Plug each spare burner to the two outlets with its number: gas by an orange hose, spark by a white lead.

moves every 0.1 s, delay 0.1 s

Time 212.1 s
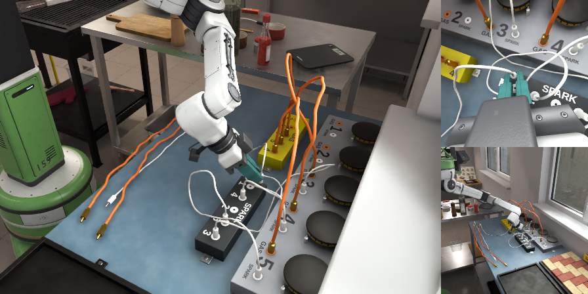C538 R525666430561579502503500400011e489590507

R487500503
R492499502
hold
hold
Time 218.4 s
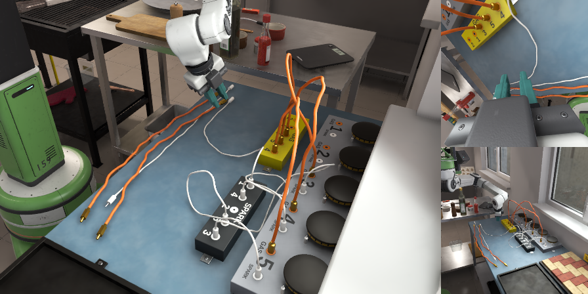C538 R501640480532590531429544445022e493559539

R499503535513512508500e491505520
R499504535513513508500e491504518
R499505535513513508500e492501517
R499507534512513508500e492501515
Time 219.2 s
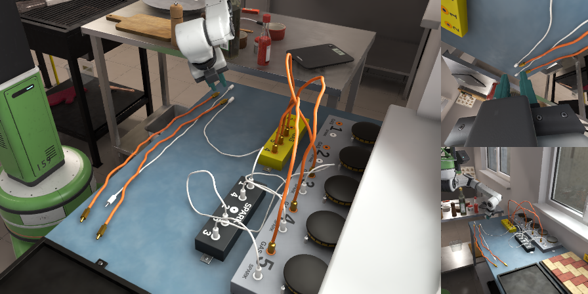C538 R501645509528581551408537491022e486562553

R502515531512512508500e495504506
R503517529512512508500e497505502
R503520528513513508500
R504523525513513507500
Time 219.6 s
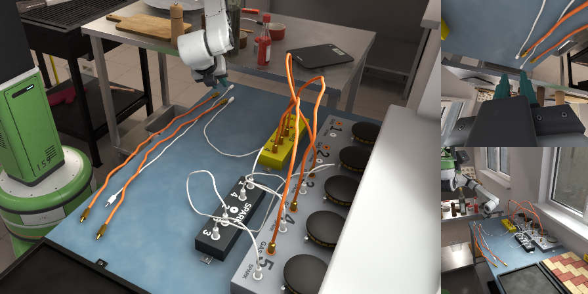C538 R501651522529574560404526514022e484563556

R504525523512513507500
R504527521512513508500
R505527519512512508500
R505524514509509506500
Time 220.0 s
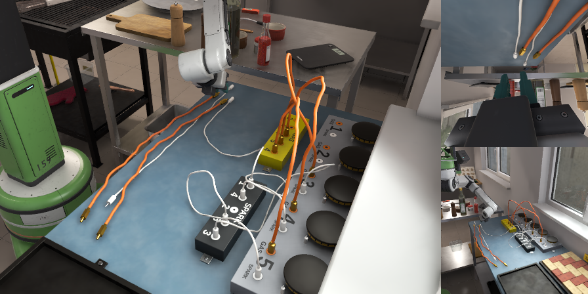C538 R503662532533566567407510536022e486566552

R504518509506506504500
R502510505503503502500
hold
R500500500
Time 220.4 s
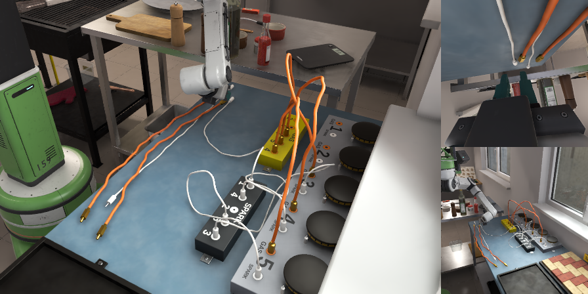C538 R505670536536561570411500545022e487570549

hold
hold
R499509499500501500500
R499519498500502500500
R499523498e494521498
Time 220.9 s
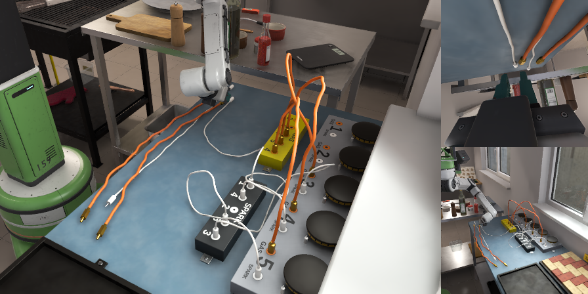C538 R505672536536561570411500546022e487571548

R500520499e490522504
R502514501e492515505
R504508503e495508504
R508503506e494505507
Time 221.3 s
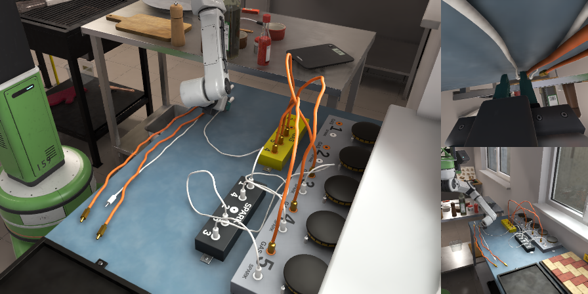C538 R505680536537561570411500546022e484579548

R513501509e492504512
R516500511e494501510
R517500511e497498507
R515500510e497499505
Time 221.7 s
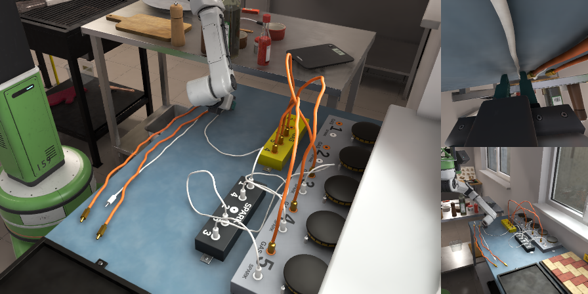C538 R511680539537561570411500547022e481581552

R511500506e495502506
R504500506e493504508
R498500506e492504510
R496500504
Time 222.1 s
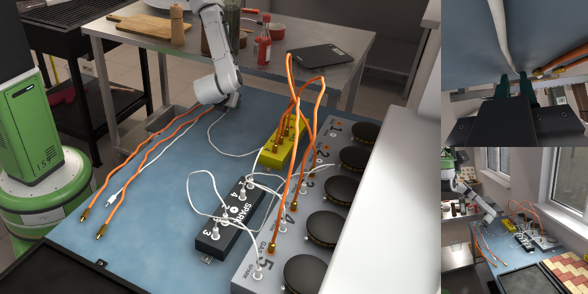C538 R514680542537562570412500547022e479581554

hold
hold
hold
R500500504500491500500
R500500507500482500500
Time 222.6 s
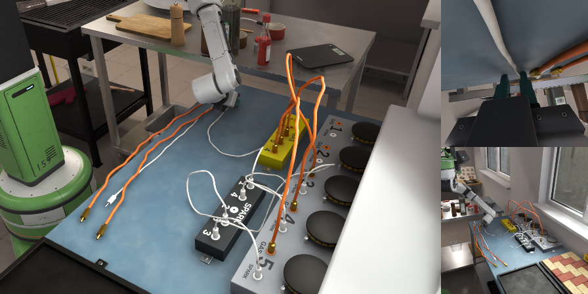C538 R513680543537561570412500547022e478582556

R500500508500477500500
R500500508500478500500
R499500508500479500500
R499500508500482500500
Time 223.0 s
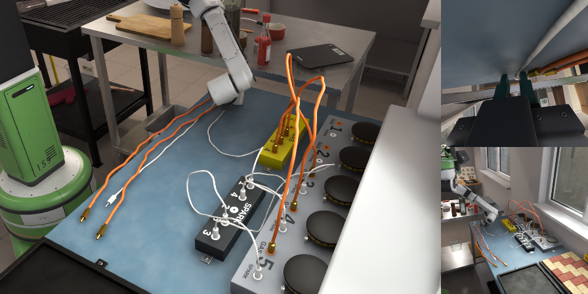C538 R513680546516562577402500520022e477586554

R500500508500489500500
R501500510500497500500
R502500511500507500500
R502500509500514500500
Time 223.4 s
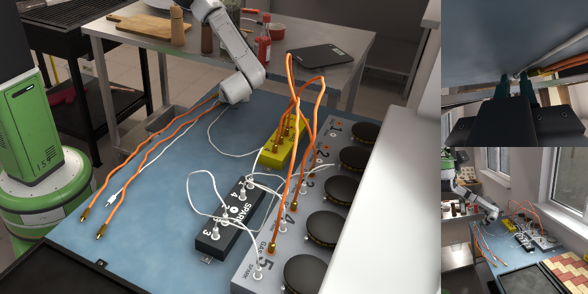C538 R513680549502562579400500503022e476588553

R502501506500511500500
R501501503500504500478
hold
hold
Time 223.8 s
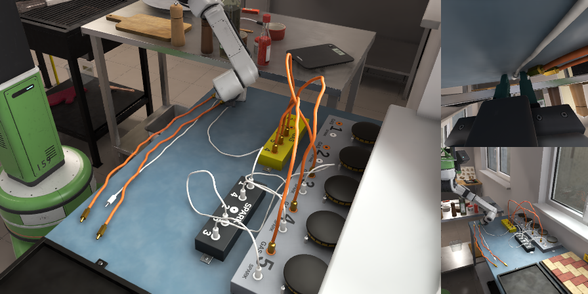C538 R514680551513562578401500516021e476586557

hold
hold
hold
hold
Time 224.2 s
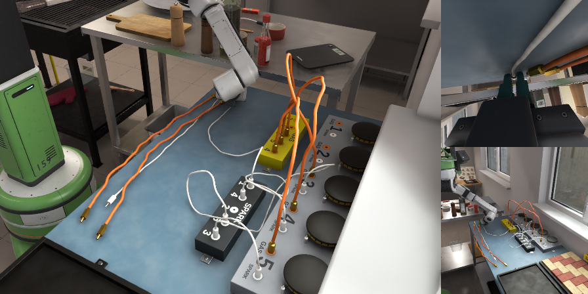C538 R514680552513562578401500516011e476586557

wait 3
R500498500
R500494500
R500484500498499500500
R501475499495497501500
R503466496490493502500
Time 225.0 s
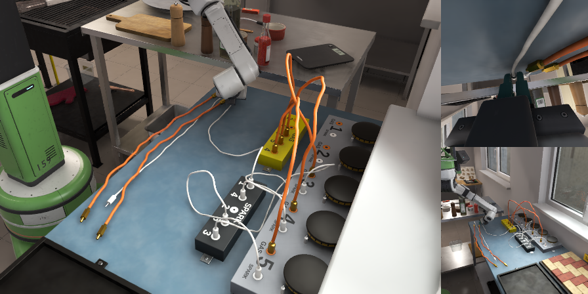C538 R514677552512562577401500515011e475584558

R507461493486490502500
R511460491484489501500e495473519
R514462488484489500500e496478514
R518465483484489500500
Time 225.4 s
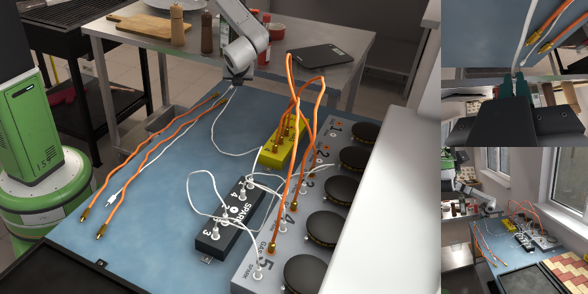C538 R517662550502575566400500503011e473573567

R521469480484489499500
R525475477484489498500
R528479475484489498500
R529484473484489497500
